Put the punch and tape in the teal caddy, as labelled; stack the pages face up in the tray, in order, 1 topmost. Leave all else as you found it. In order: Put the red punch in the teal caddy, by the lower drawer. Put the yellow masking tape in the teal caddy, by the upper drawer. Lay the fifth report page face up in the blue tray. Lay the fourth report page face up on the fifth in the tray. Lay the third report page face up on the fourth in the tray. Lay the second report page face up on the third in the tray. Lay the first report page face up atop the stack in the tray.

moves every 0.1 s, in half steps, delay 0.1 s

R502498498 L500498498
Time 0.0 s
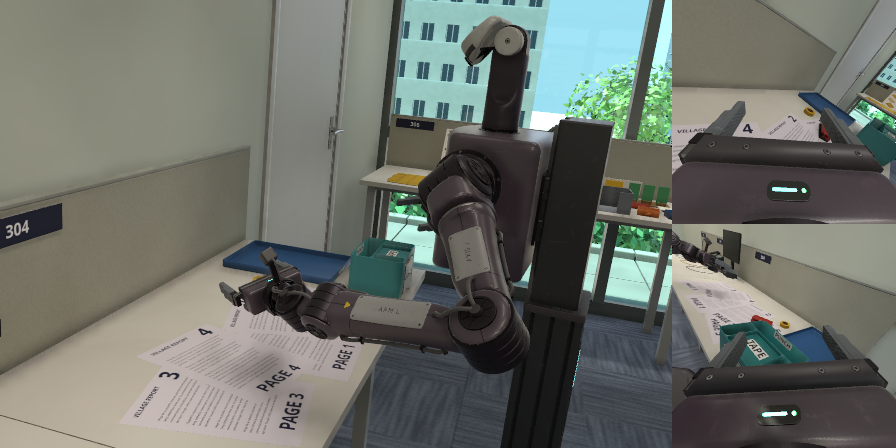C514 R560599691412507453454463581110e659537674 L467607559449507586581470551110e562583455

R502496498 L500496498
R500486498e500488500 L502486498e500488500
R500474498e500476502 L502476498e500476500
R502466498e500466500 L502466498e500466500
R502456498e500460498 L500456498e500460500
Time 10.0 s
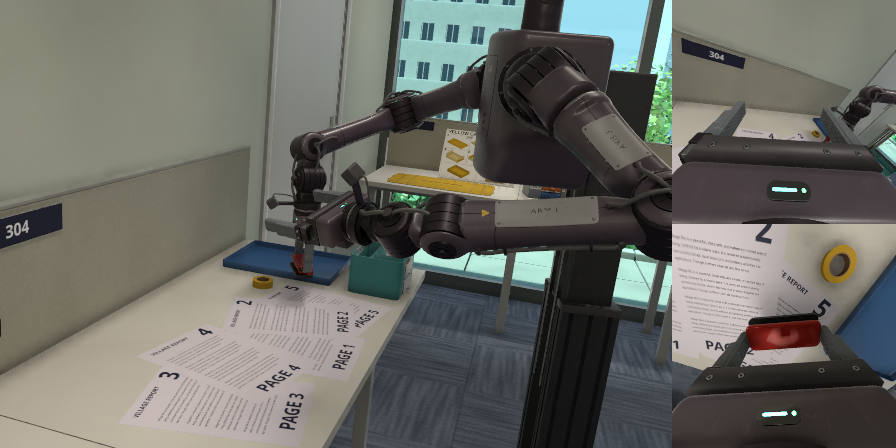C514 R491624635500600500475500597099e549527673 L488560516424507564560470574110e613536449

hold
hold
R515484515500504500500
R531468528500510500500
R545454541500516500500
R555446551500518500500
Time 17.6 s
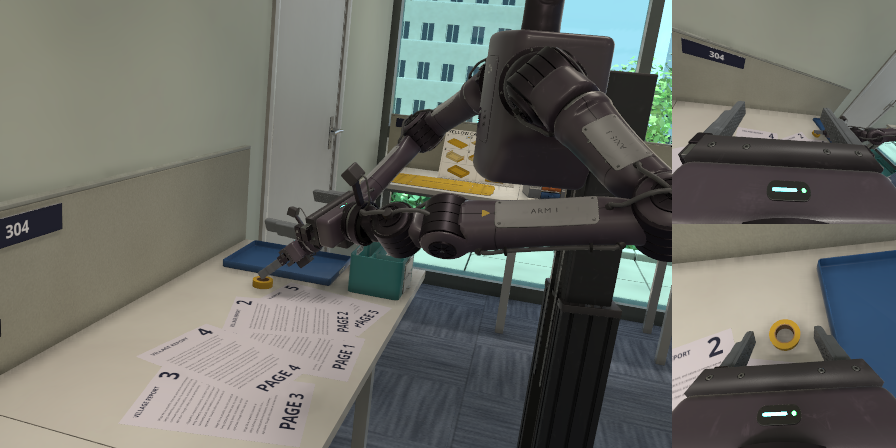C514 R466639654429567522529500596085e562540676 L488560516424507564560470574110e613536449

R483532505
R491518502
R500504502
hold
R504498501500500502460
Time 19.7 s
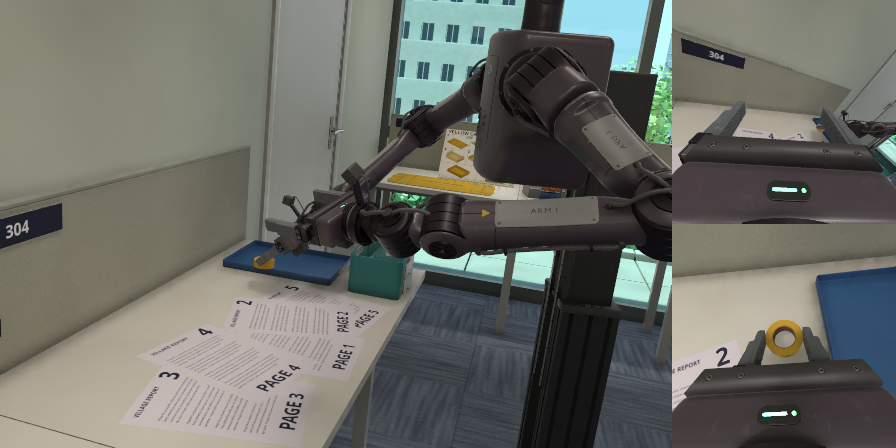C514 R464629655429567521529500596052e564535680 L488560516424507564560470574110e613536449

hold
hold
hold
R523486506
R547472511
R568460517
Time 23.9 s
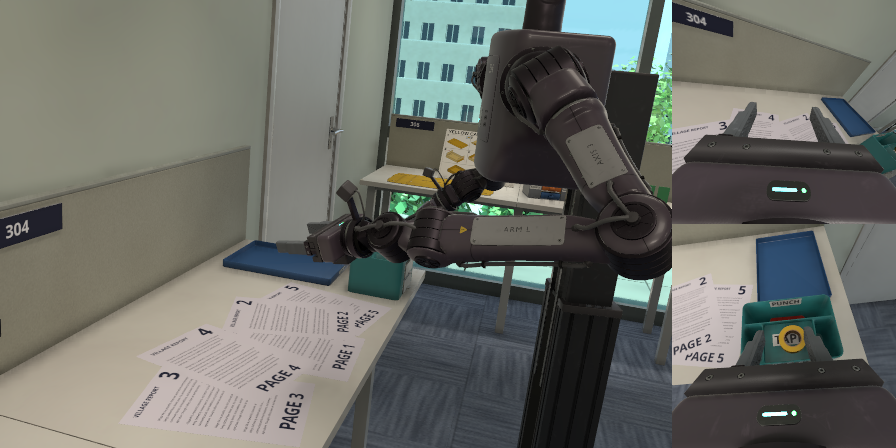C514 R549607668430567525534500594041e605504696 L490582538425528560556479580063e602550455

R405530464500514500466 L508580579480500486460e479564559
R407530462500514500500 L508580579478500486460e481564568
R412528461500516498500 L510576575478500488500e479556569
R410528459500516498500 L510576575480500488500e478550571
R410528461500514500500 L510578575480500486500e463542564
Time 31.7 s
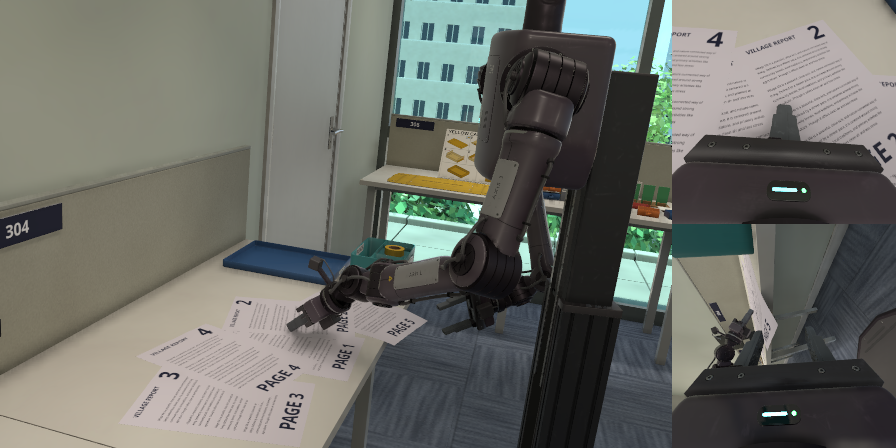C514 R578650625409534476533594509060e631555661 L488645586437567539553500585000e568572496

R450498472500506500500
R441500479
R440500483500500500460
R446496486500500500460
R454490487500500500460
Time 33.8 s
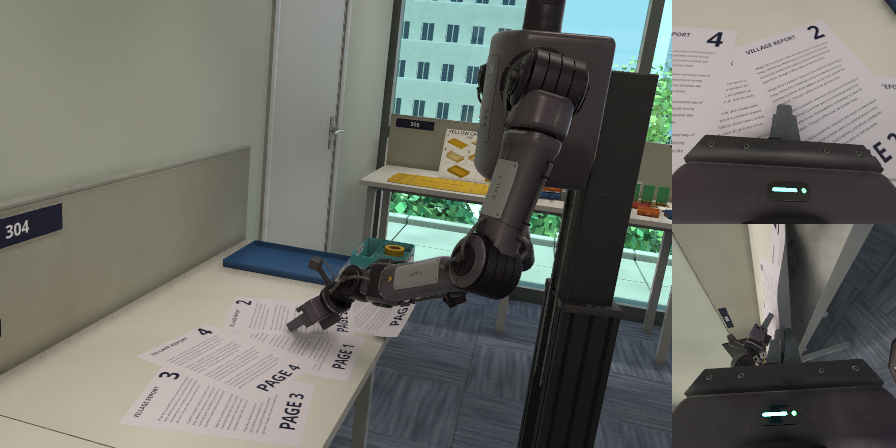C514 R557627618409535478534594508002e623544678 L488645586437567539553500585000e568572496

R496464497
R500488498
hold
hold
R500498498
R498496500
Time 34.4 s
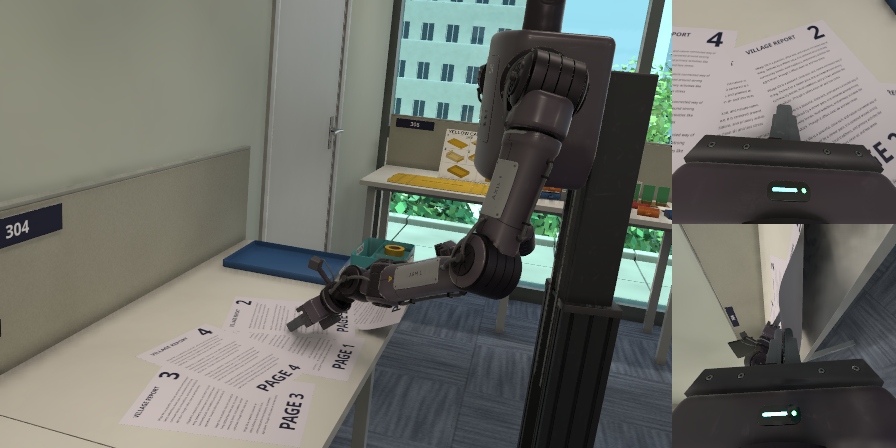C514 R557622618409534478533594507002e623541680 L488645586437567539553500585000e568572496

R485480503
R470458511
R454438516
R445426520
R439420521502498500500
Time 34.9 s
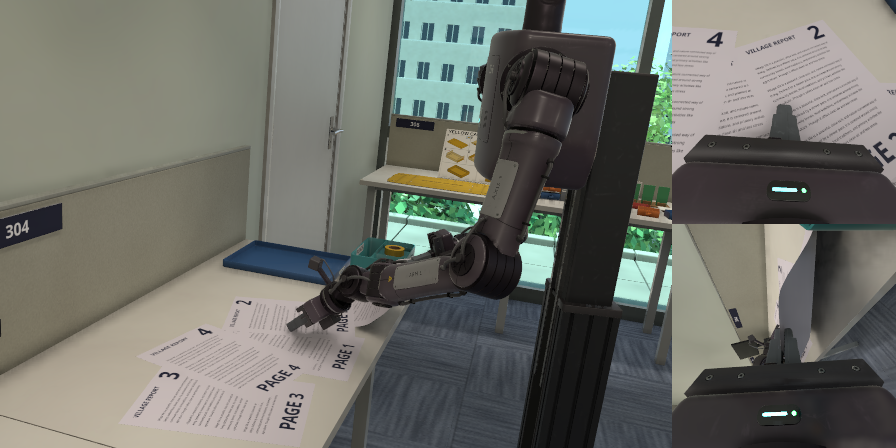C514 R549612621409535478534594507002e617532687 L488645586437567539553500585000e568572496

R437418521
R437416521500496500500
R435416520500496500500
R435418518500494498500
R435418520500494498500 L505502497
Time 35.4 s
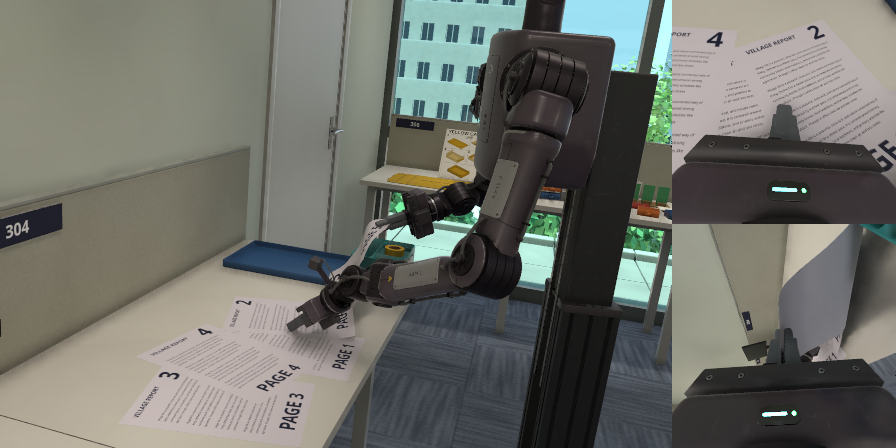C514 R530589627410535476534594509002e606511696 L488645586437567539553500585000e568572495

R433422522501492496500 L503484496
R430428525503490496500 L497462493
R426438535503492496500 L476450475500494500500
R423450542500492498500e494428487 L456452455502488502500
R419462552500492498500e508454491 L436466439501486504500
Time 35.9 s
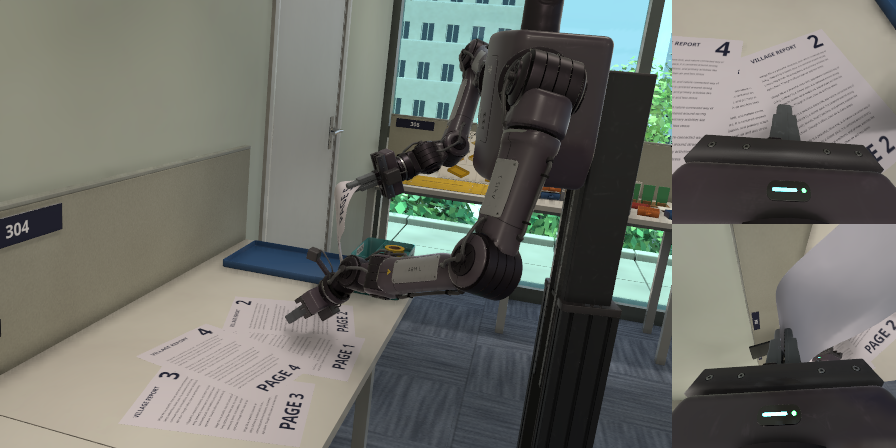C514 R510570635413539469536592513002e598484695 L485637582436567537550500586000e567571490

R418474558503494496500e503484494 L426480429501484504500
R419484562503494496500 L422486428501482504500
R419490564500494498500 L420486426502482502500
R419494564500494498500 L420486426502484502500e482492499
R421496564502494498500 L422486426501484504500
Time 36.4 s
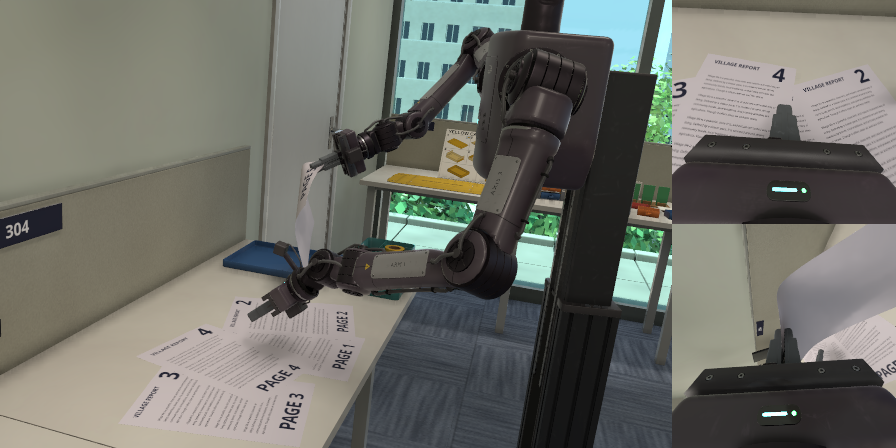C514 R487565652416541464538591516002e599488696 L463632563429565527536500593000e563568487

R422496567502494498500 L426488427501482504500
R422496569502496498500 L426486427501482504500
R422496569503496496500 L433488434501484504500
R425498563501494496500e438638470 L443490445502488502500
R427498553501494496500e412588469 L467494467
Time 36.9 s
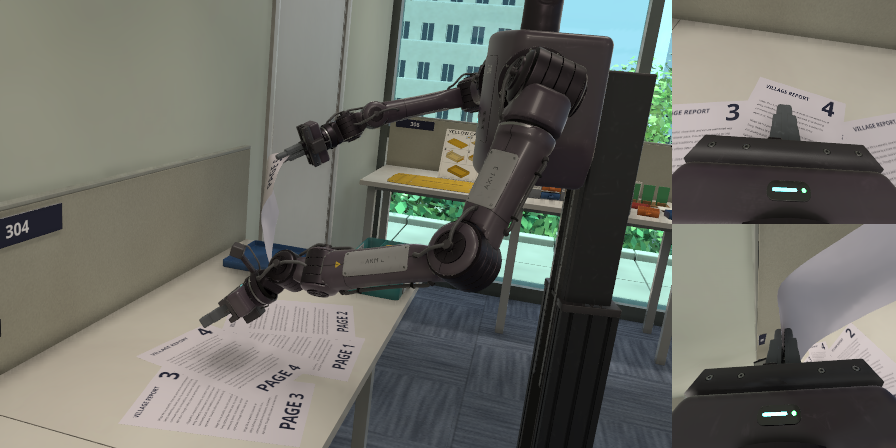C514 R464564672419543460538590519002e594523694 L443629545423562517521500598000e556566487

R434500549503494496500 L492496488500498500500
R443496544502496498500 L503498496
R451494542502496498500
R454498540502496498500
R460502537503498496500
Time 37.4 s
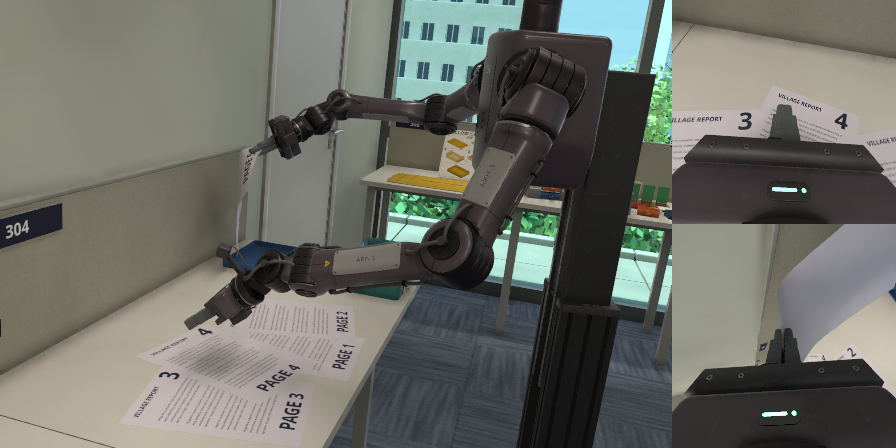C514 R446564685422544456539590522002e569526687 L440629542423562515520500598000e556566487

R488524530505498493500
R524546523508496487500
R563548514509494485500
R588538506508494487500
R600532498508494487500
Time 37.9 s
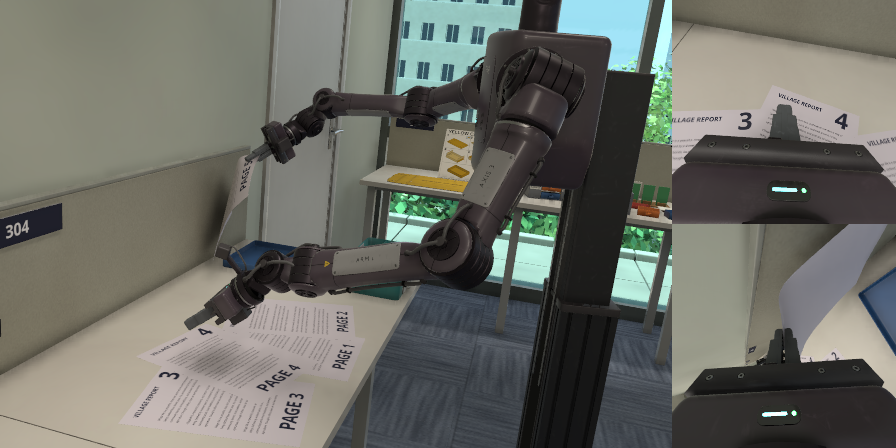C514 R450574692429554455546584529002e570524688 L440629542423562515520500598000e556566487

R598530496508496487500
R585540502507498487500
R571554509506498489500
R559564513506500491500
R554568516505502493500
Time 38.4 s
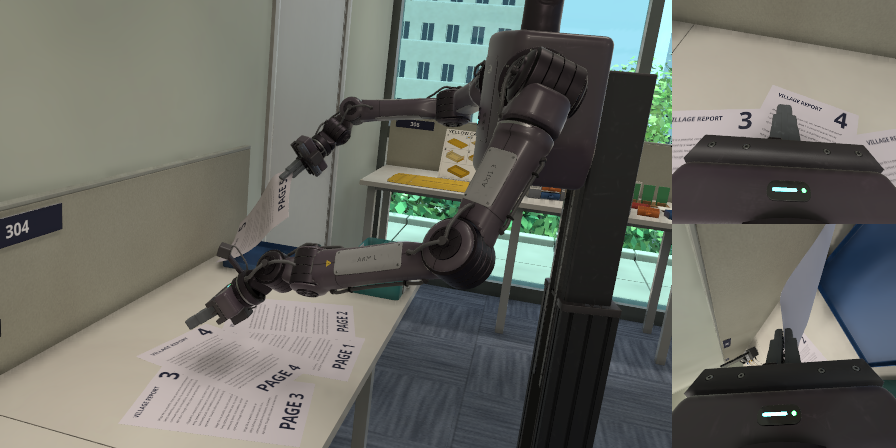C514 R473586694437565458554576536002e586522693 L441629542423562515520500598000e556566487

R556566517503504494500
R560564517503504496500
R558566515502504498500
R554564516502504500500
R548564513500506500500
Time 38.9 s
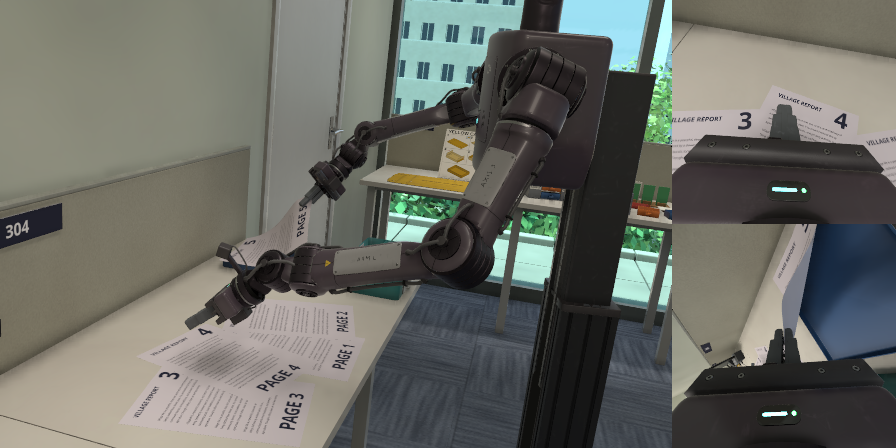C514 R488605699438568461558573536002e594523694 L441629542423562515520500598000e556566487

R542562512
R540560514500504500500
R538558513502506500500
R537554511
R535548511500504502500 L502498498
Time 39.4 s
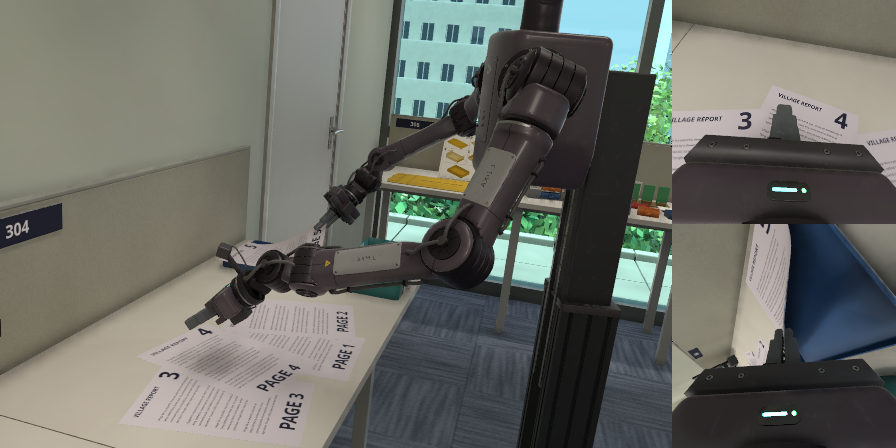C514 R500624704436568464559573533002e596530691 L441629542423562515520500598000e556566487

R531544508500504502500
R531542508500504500500
R529536508500504500500
R526532505500504500500
R516518503
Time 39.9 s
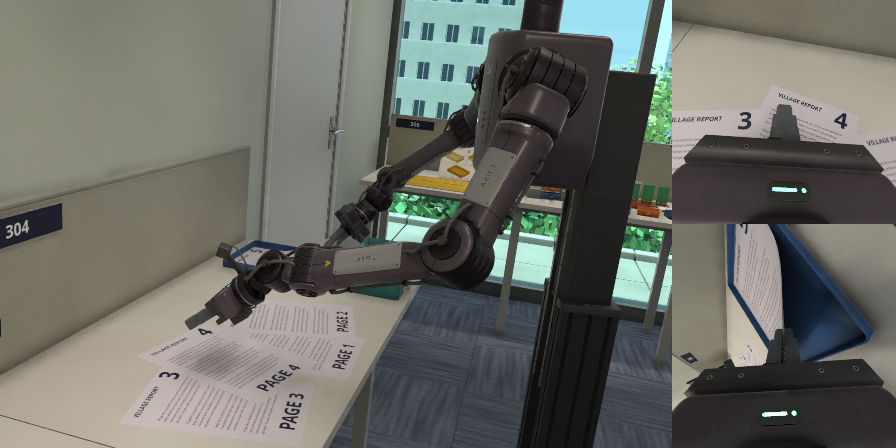C514 R507635707434567466560574531002e596536688 L441629542423562515520500598000e556566487

R508504501
R502498498
hold
hold
R502496498
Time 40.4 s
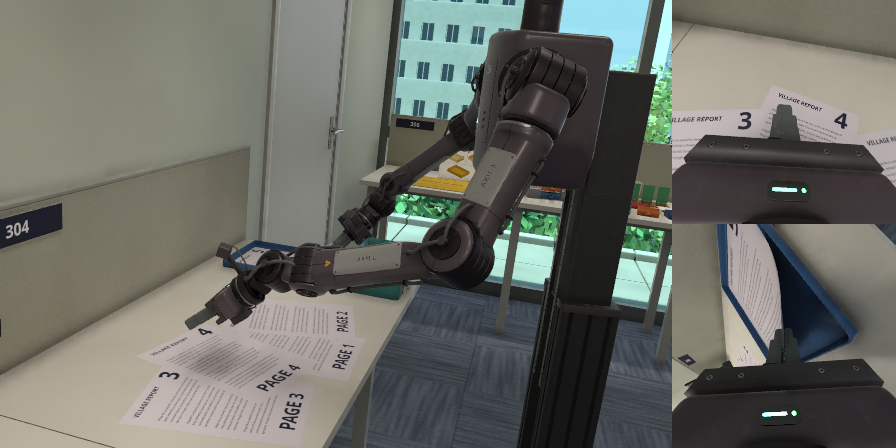C514 R508637707434567466560574530002e596537688 L441629542423562515520500598000e556566487

hold
hold
R505496497
hold
hold
R502496498
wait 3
R503496496500500500520
hold
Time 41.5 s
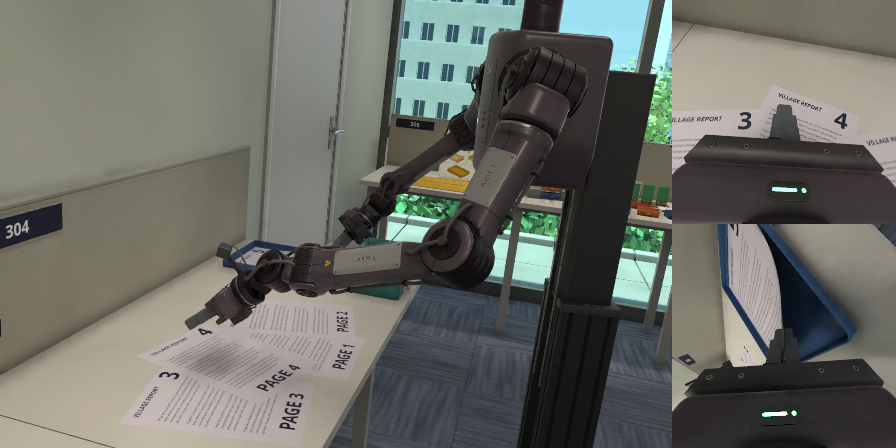C514 R509637707434567466560574530002e596536688 L441629542423562515520500598000e556566487

hold
hold
hold
hold
R512488502 L496506499
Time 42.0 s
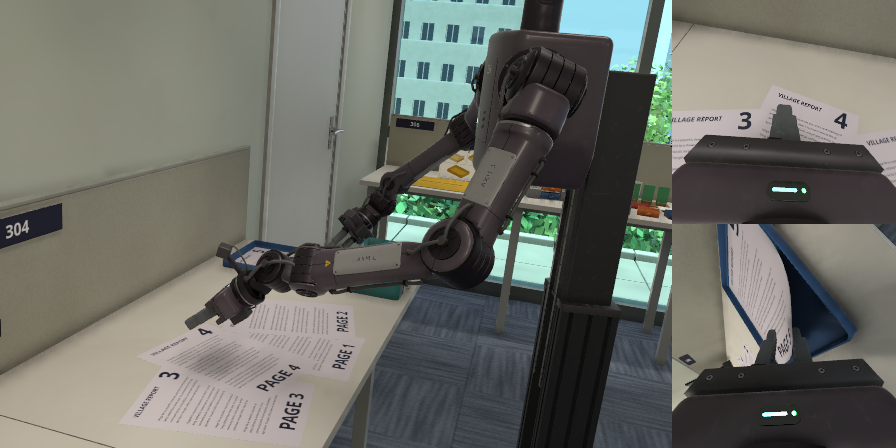C514 R509637707434567466560574530022e596536688 L441629542423562515520500598000e556566487

R528472511 L487522504
R545458519 L476536508500500502500
R555446523 L470546509
R549442511500500502538 L474542507
R531446487 L485528503
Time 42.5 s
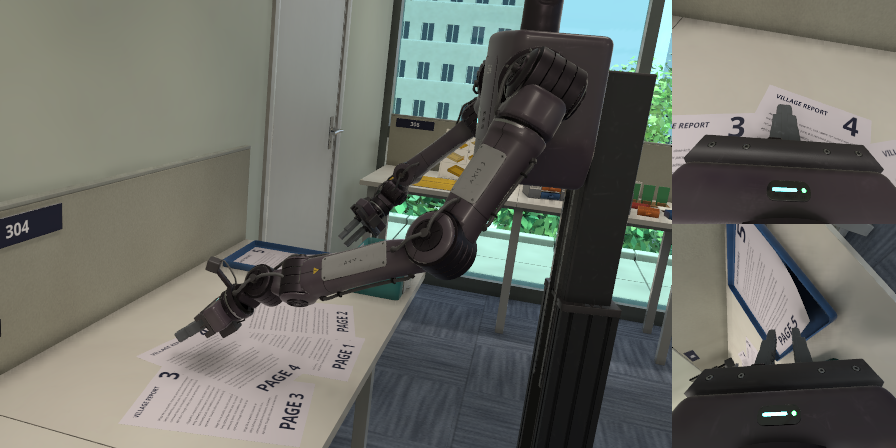C514 R519625712434567467560574530022e607523693 L434639545423561515520500598000e548565498

R520452471500500502500e509428516 L494520499
R516454468e476416520 L496518499
R514458460500500502500e440412515 L496516499
R511460451497498504500e423422508 L500514500
R511456451e431436499 L502514498
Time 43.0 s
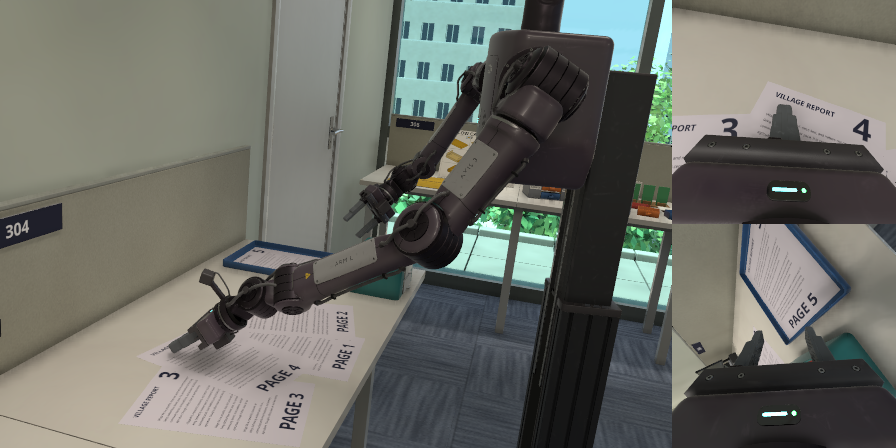C514 R522614702433566466559575530060e596501697 L432644545423561515520500598000e545563503

R515454444497500504500e442440493 L511510498502498500500
R518448426497500507500 L538506491502494500500
R527454409497498507500 L562506483500490500500
R531464402497498507500 L571506481498488498500
R533478398497498507500 L570506483498488498500e555522476
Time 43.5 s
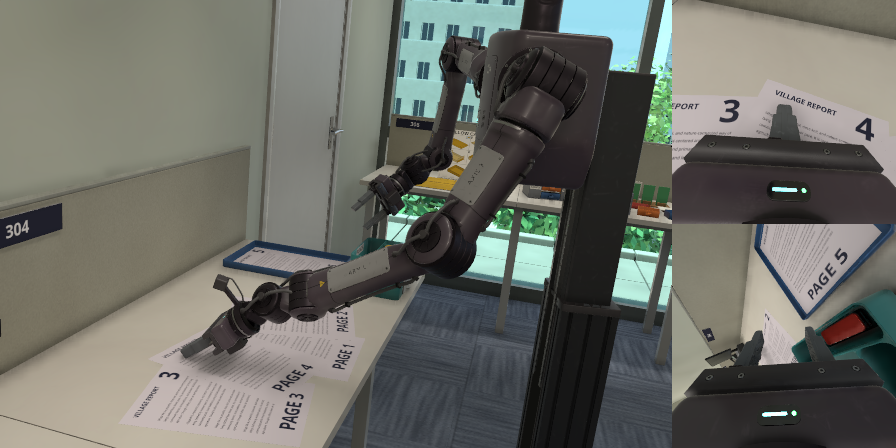C514 R528603681430562463555579528060e584486694 L442645543421561511513500599000e554568498

R534488396497498507500 L570506485498488498500e557520480
R536496397497498507500 L572506485500488498500
R538498397495498507500 L570506483500488500500
R538496397495498507500 L570506483500488500500
R538498397497498507500 L573506481498488498500
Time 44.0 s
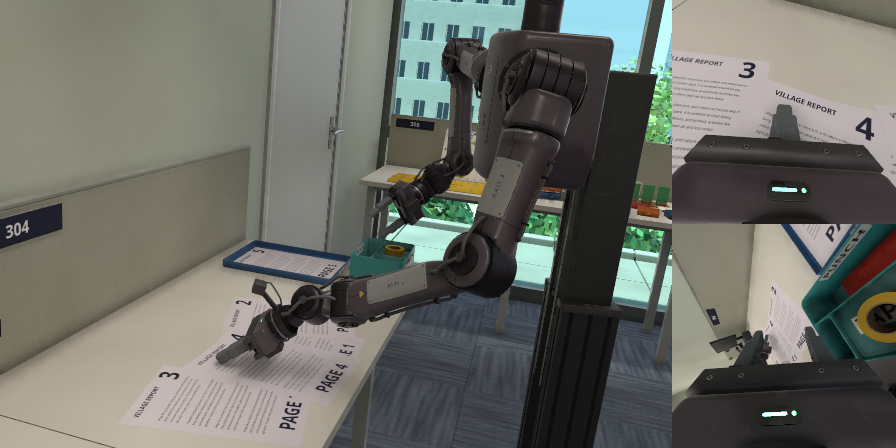C514 R538601653427555460549583526060e588490696 L460645540420560502502499600000e568571491

R538502395496496509500 L572506483498488498500
R538506397494496509500 L570506483498488498500
R539512400495498507500 L570506483500488498500
R539518400497498507500 L570506485500488498500
R541526402497498507500 L559498487498490498500
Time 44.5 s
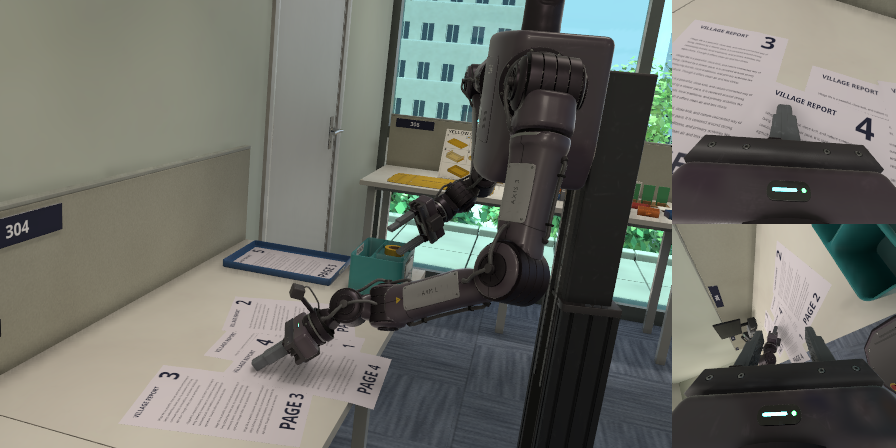C514 R548604625423548457542588523060e607509696 L478645536421560493491499600000e579572487

R542532406497498507500 L534480490
R540536408495496507500 L505458487e514492478
R540542408495496507500 L486446469500502498500
R541546410497498507500 L475450447501504496500
R541546410497498506500 L467462429501506494500
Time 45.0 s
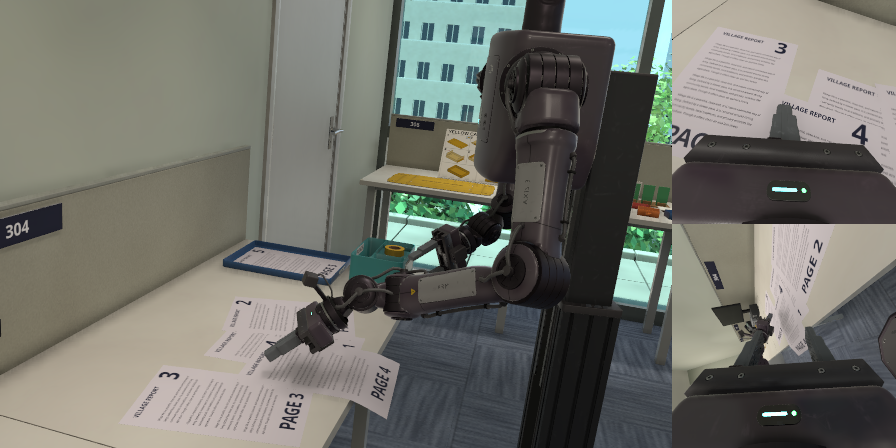C514 R559615600421540454534592520060e630532682 L479635529422562493491500600000e582569478

R535548411497498506500 L462474420501506494500
R526556413497498506500 L461478417501506494500
R518564418497498504500 L463480424501506494500
R504572423497498504500 L469482437501506494500e498478467
R493578431 L480488454501504496500e500486480
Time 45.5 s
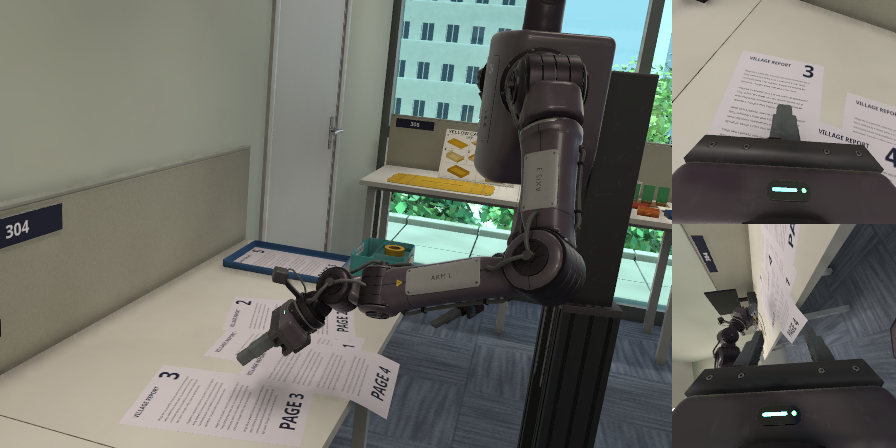C514 R564632577419534452529594518060e637552660 L469629508426567497496500600000e581561465

R483578438 L492494478e500492490
R479572447 L499498496500502500500e500498498
R481560458
R487542471
R496520489
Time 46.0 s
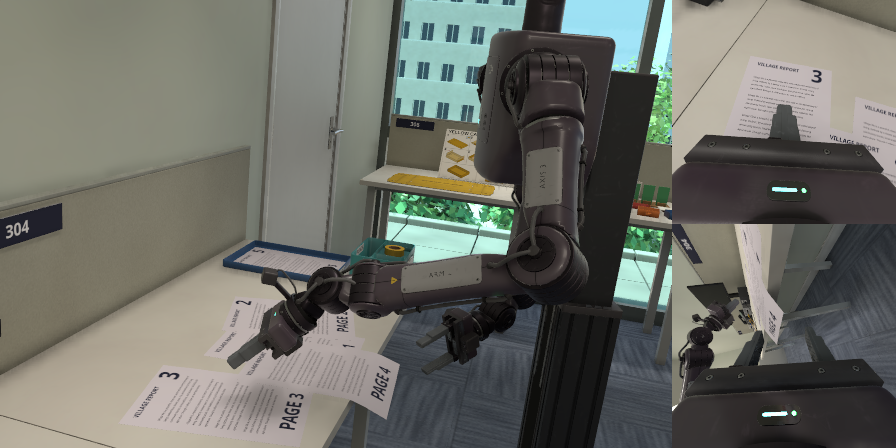C514 R559649563420534451529594518060e631565642 L467629505426567499498500600000e581560464

R500504500
hold
hold
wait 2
R502500502 L502498502
R501502504 L501498504
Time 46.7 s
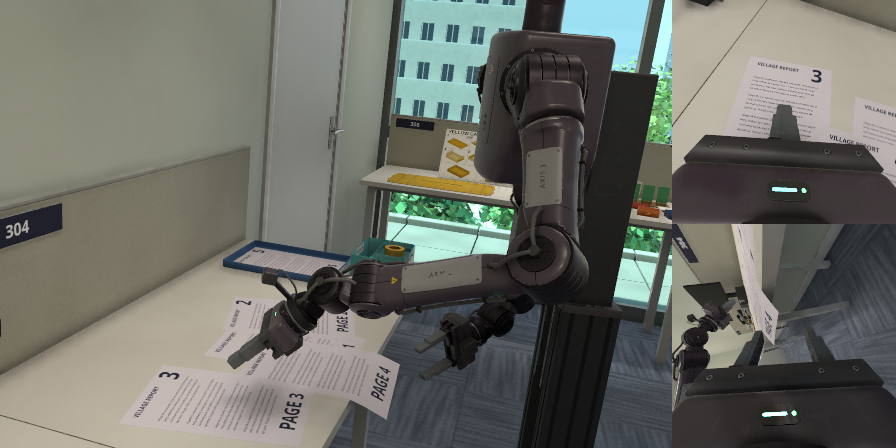C514 R559650563420534451529594518060e631565641 L467629505426567499498500600000e581560464

hold
R502500502
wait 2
R490498498
R472498495
R458498486
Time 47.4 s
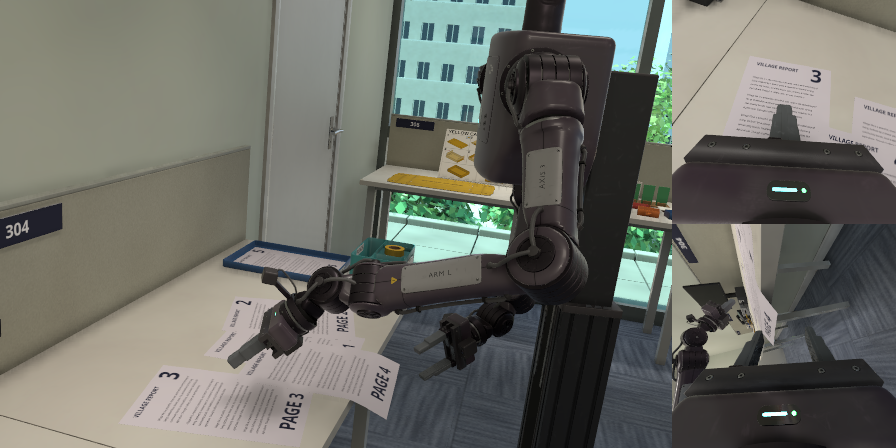C514 R557650563420534451529594518060e630566641 L467629505426567499498500600000e581560464

R451498477
R450498472
R453498471500498500460
R456496473500498500460
R462492476500500500460
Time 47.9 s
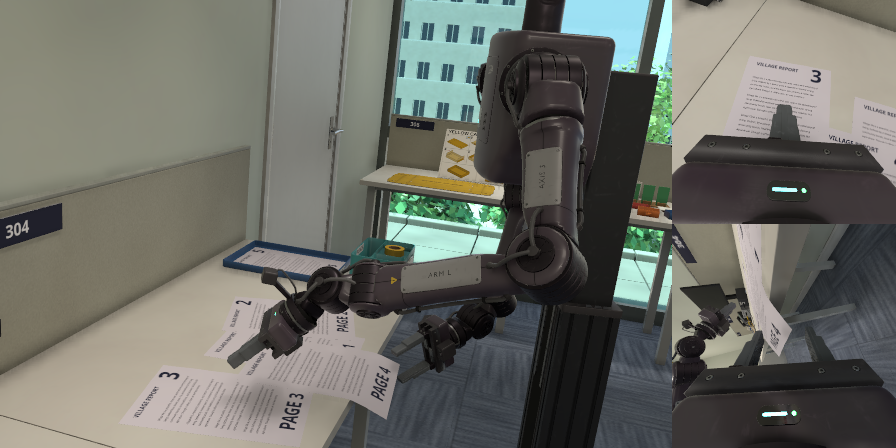C514 R544650556420534451529594518060e623570636 L467629505426567499498500600000e581560464

R474482485
R491472494500500500460
R500476500500500500471
hold
hold
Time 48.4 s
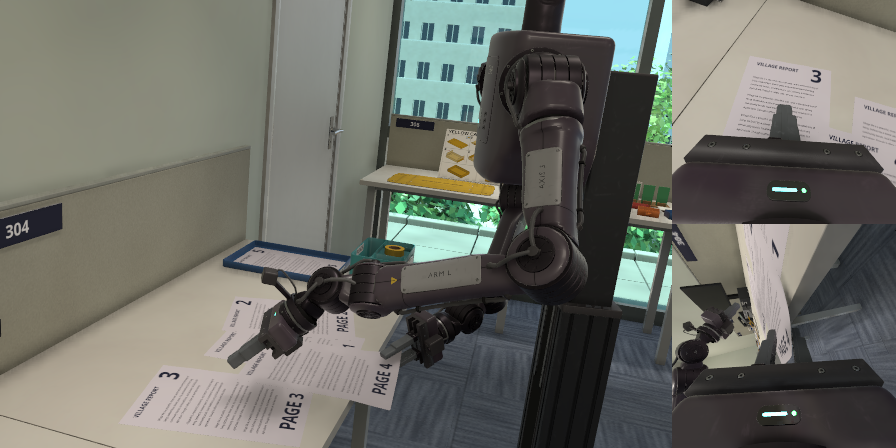C514 R539645553420535451529594518014e622570637 L467629505426567499498500600000e581560464

R502498502500500500486
hold
hold
R500484500
R498458498
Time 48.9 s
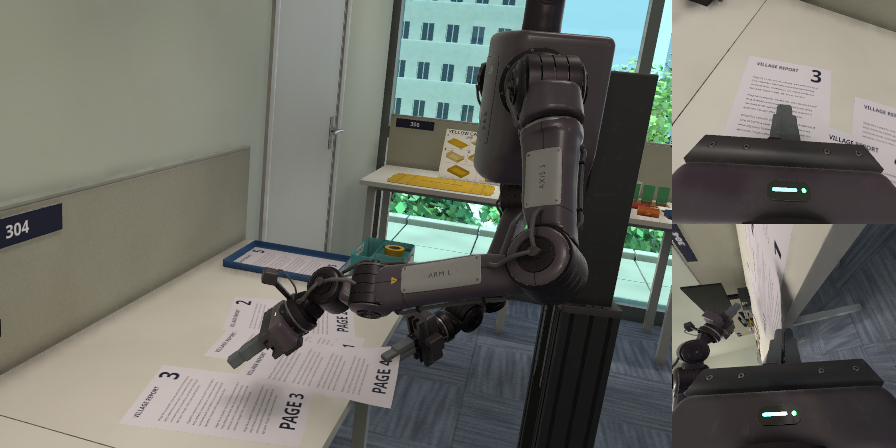C514 R539645553420535451530594518002e623570637 L467629505426567499498500600000e581560464

R494436497
R493422497
R493422497
R494430497
R496452497
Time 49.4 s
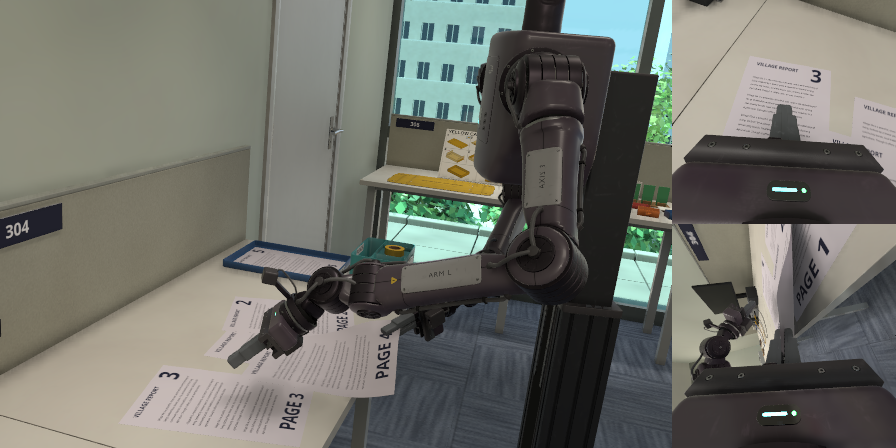C514 R537626552420535451530594518002e626566644 L467629505426567499498500600000e581560464

R500480500
hold
hold
hold
hold
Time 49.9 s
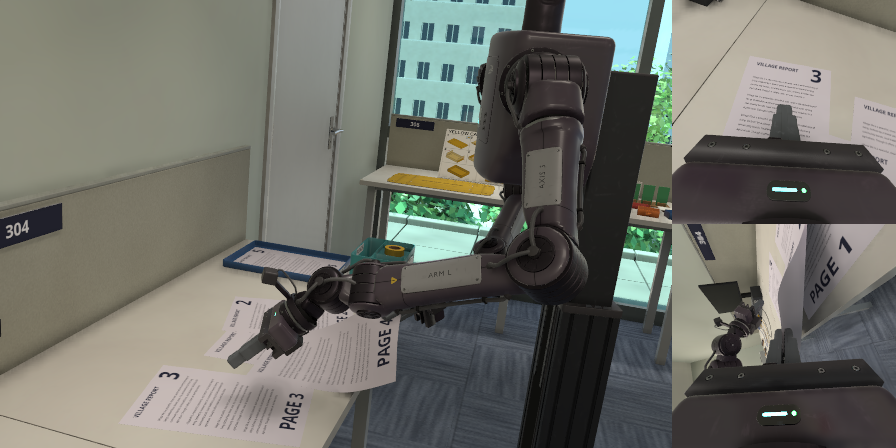C514 R537622551420535451530594518002e626566645 L467629505426567499498500600000e581560464

hold
R484478507
R467456514
R453438522
R444426526
R440420527
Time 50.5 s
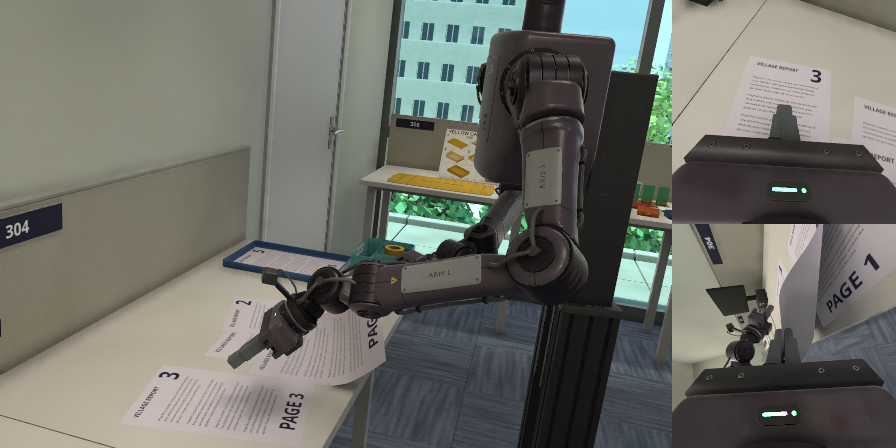C514 R527610555420535451530594518002e623566650 L467629505426567499498500600000e581560464

R436416527e479500516
R436416525500502500500e474504509
R436416525e466508508
R434416524500502498500e458510504
R434418524501504496500
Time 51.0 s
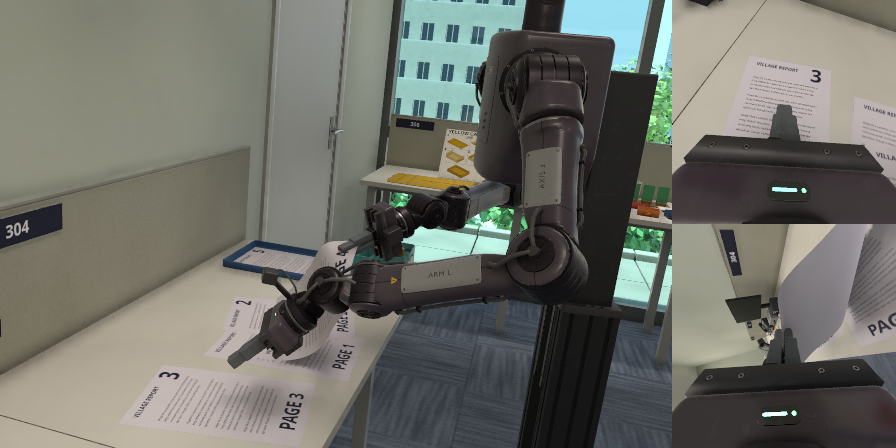C514 R508587562420536452531593518002e615567653 L467629505426567499498500600000e581560464

R433420530503504496500
R434426538
R437438555500502498500
R440450572501502496500
R445466585
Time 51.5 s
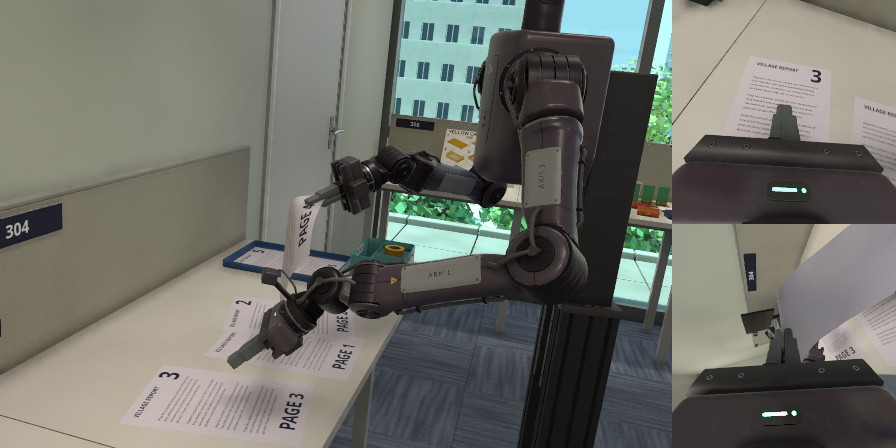C514 R490569575420539455534592519002e600567658 L467629505426567499498500600000e581560464

R452478595502500498500
R457488600e482472543
R459494600500500498500e486470540
R461496598e486468540
R461496600500500498500e487468538 L502498500
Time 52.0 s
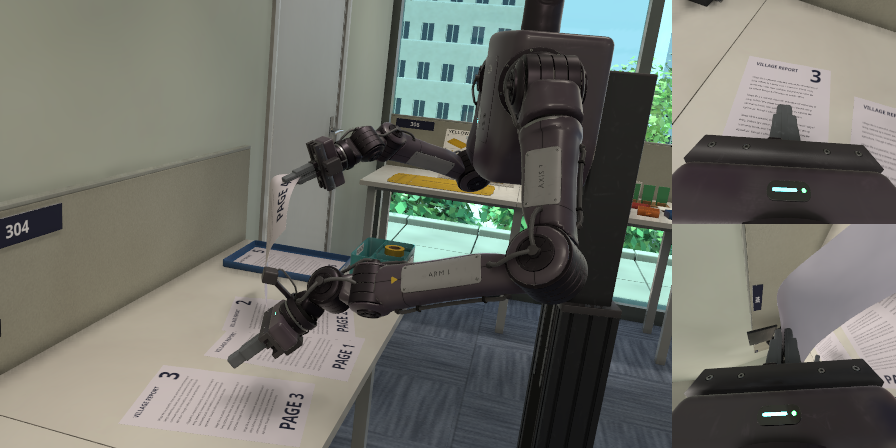C514 R477565602420541456535591520002e596558670 L467629506426567499498500600000e581560464

R461498600
R461498600502500498500
R461498600
R461496600500500498500
R461496600500498498500
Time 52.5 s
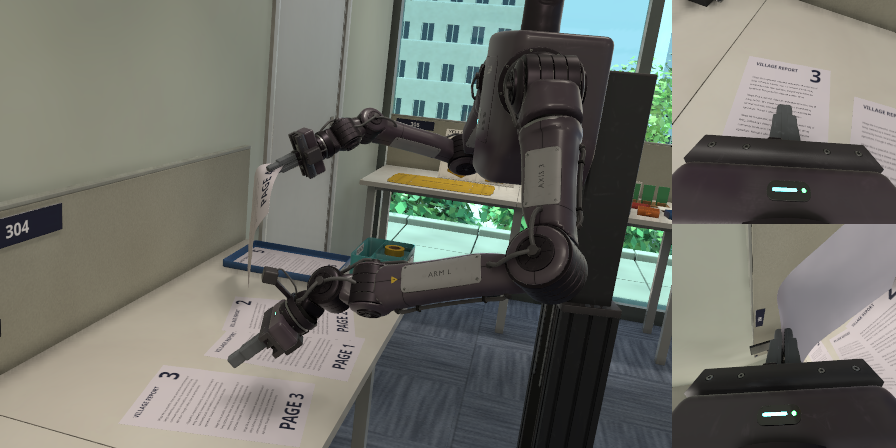C514 R465565630421542456537591521002e592550679 L467628506426567499498500600000e581560464

R461496598
R461498598
R461498598502500498500
R461496598
R461496597
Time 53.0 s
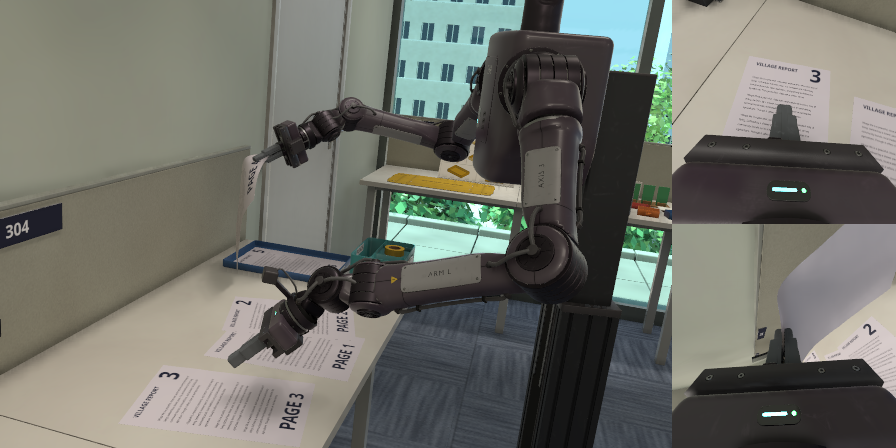C514 R453564658422544455538590522002e582542683 L467628506426567499498500600000e581560464

R464498595502500498500
R467496589
R471496576
R476498565
R477500559500500498500
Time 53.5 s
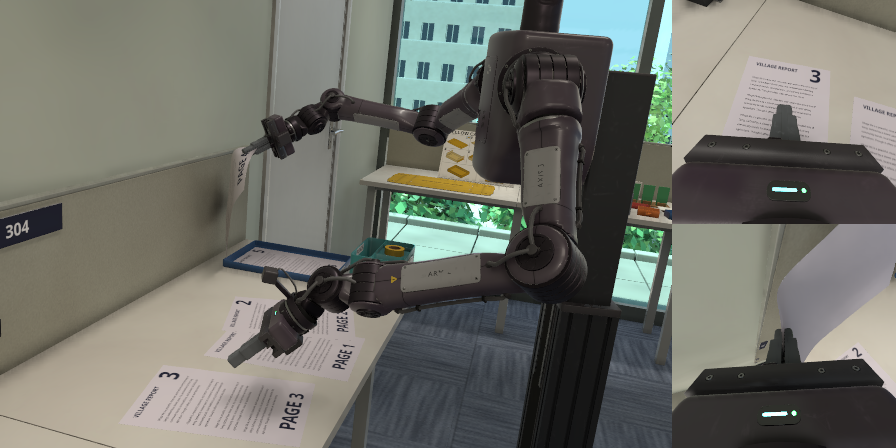C514 R444564681422544455538590522002e567533683 L467628506426567498498500600000e582560463

R481504556503500496500
R503524547505500493500
R528544534506498489500
R559548519508496487500
R584540506509496485500
